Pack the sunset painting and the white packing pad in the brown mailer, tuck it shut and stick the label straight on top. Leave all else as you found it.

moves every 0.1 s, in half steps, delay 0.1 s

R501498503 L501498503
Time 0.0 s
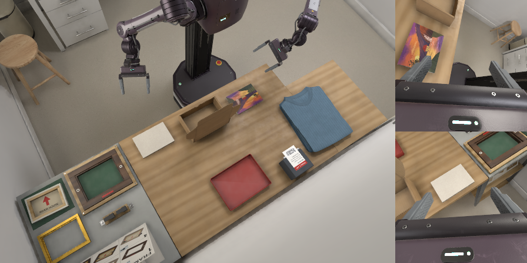C569 R434809414504568427400503497110e483712454 L589814466426564482446457572110e662778550

R501496503 L501496503
R501488503e503490499 L499488502e499490497
R499476504e501478498 L499478502e499478497
R499466504e501468498 L500468504e501468498
R500460504e503462499 L500460504e501462498
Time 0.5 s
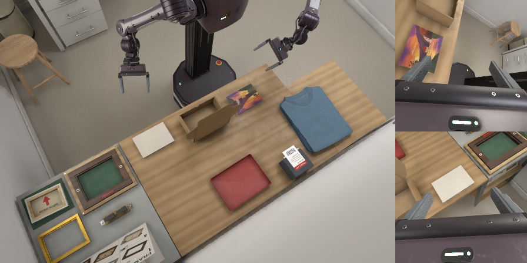C569 R434806414504568427400503497110e483710454 L589811465426564482446457572110e662776550

R501450503e508456501 L501452503e499456497
R501446503e510454502 L501448503e500454496
R501448503e508456501 L501450503e499456497
R499456502e504460500 L499456502e499458497
R499462502e501462498 L499460502e499462497
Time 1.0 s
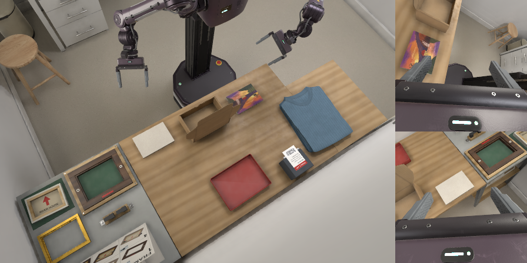C569 R434792414504568427400503497110e484698455 L590798466426564482446457572110e662764550

R501462503e501462498 L499460504e499462497
R500458504e503460499 L500458504e501460498
R500458504e503460499 L501460503e501460498
R501458503e503460499 L501460503e499460497
R499458502e503460499 L501458503e499458497
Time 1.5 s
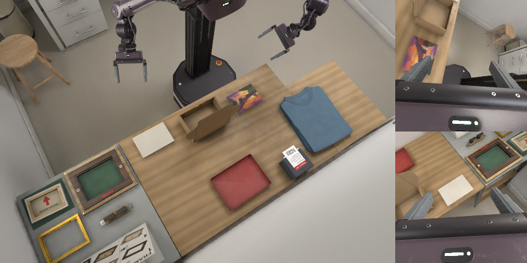C569 R434781414504568427400503497110e484686455 L590786466426564482446457572110e662753550

R499460502e501460498 L501460503e501460498
R500456504e503460499 L499458504e499460497
R500456504e504458500 L499458504e499458497
R500456504e504460500 L501458503e499458497
R501460503e503462499 L501460503e499462497
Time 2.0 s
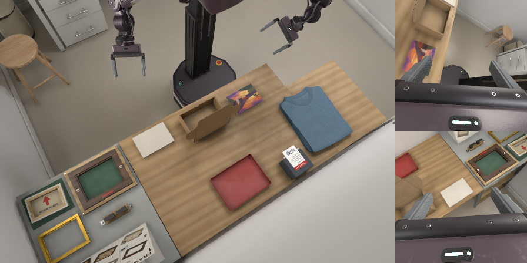C569 R434770414504568427400503497110e484675455 L589775466426564483446457572110e662741550

R501460503e503462499 L500460504e499462497
R499460502e503462499 L500460504e499460497
R499460504e503462499 L501460503e499460497
R500464504e501464498 L499464502e499464497
R501472503e495466496 L499472504e499466497
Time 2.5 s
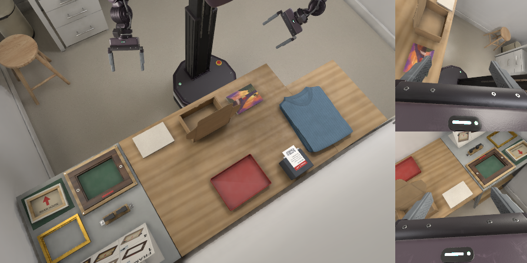C569 R434759414504568427400503497110e484664455 L590764465426564482446457572110e662730550

R501482503e495478496 L500484504e498478499
hold
hold
hold
hold
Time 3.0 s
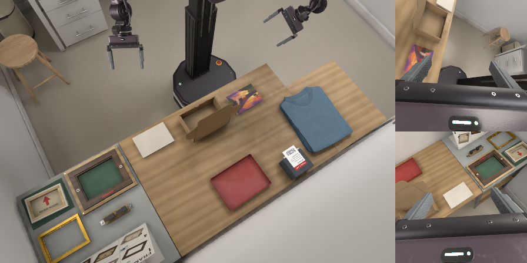C569 R434756414504568427400503497110e483659454 L589761466426564483446457572110e662725551

hold
B500499500
B502494500
B504486499
B506478499
B509470499
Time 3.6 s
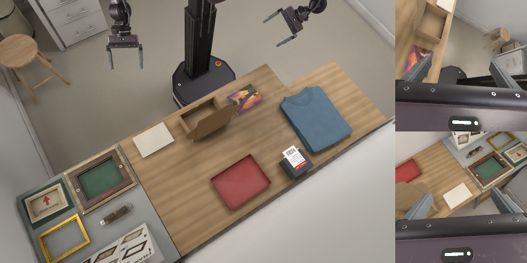C569 R433755413504568427400503497110e481659452 L588761464425564482446457572110e660725548

B511462499
B512456498
B513451498
B515447498
B516445498
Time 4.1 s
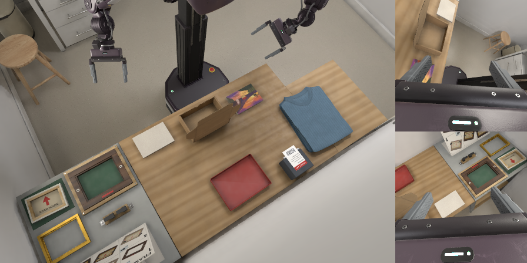C569 R416756395504568427400503498110e465659435 L572761446425564483446457572110e645725530

B516443498
B516443498
B516444498
R499498504 B515447498
B513450498
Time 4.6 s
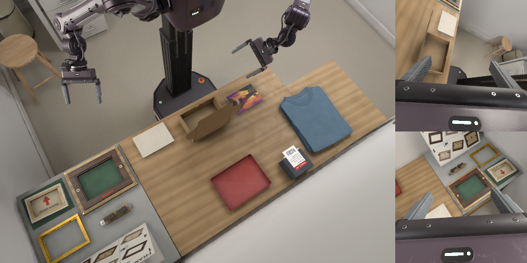C569 R395756374503568427400503499110e443659411 L551761423425564484447457573110e623725505

B512455498
B511462498
B509469499
B507476499
B505484499
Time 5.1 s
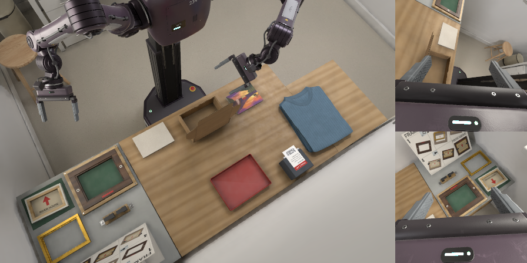C569 R375756354503569427400503499110e425659394 L532761402425565484447457573110e606725487

B502493500
hold
hold
L500498504
hold
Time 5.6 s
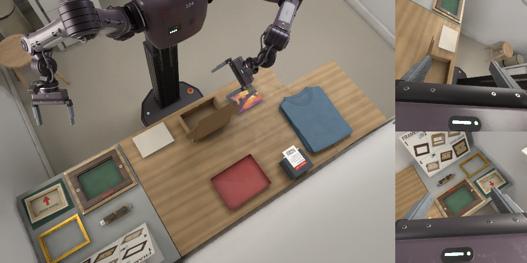C569 R373756351503568427400503500110e422659391 L529761400425564484447457573110e603725483

hold
hold
hold
hold
hold
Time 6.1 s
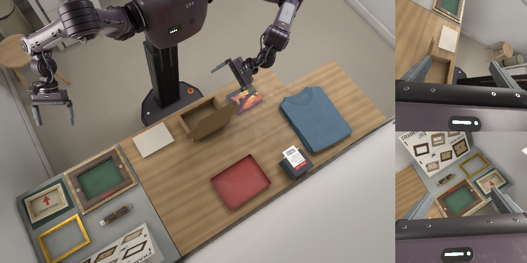C569 R372756351503569427400503500110e422659391 L529761399425564484447457573110e603725483

hold
hold
R497500503
R493502506501502503500
R493504508504502506500
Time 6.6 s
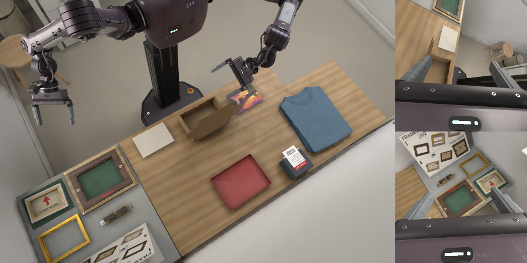C569 R372756351503568427400503500110e422659391 L529761399425564484447457573110e603725483

R492504510506502507500e518508488
R489504513506504507500e517512483
R483506515505504508500e518514481
R478508517506504511500e519516479
R476510518509504514500e524518477
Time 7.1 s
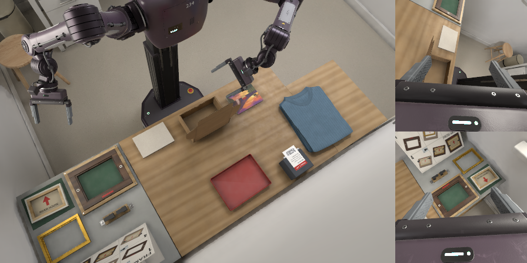C569 R369758353496572431400497502110e425661387 L529761399425564484447457573110e603725483

R475510520511506515500e528520477
R474508524511506515500e529524475
R471506525512506518500e530528473
R466506526511506521500e532532472
R466504528513506522500e535538471
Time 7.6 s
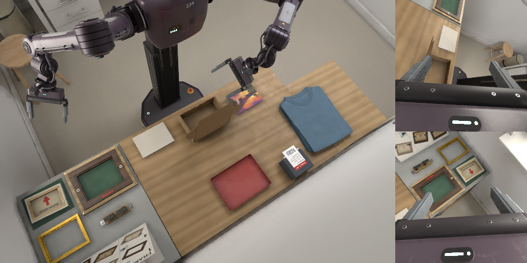C569 R361761358481577439402481506110e431667381 L529761399425564484447457573110e603725483

R462502531515504523500e538542469
R460498532516504525500e535546471
R459496534515504527500e540552468
R459492534516504530500e539558472
R459488534516502530500e538560474
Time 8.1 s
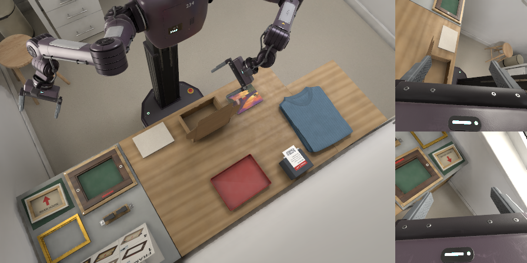C569 R350761366460578451410458506110e439679373 L529761399425564484447457573110e603725483

R462482532518500531500e537568476
R461480530519500533500e538576478
R461476528519498533500e537580482
R464472527519496535500e533584487
R466468526519494535500e533586493
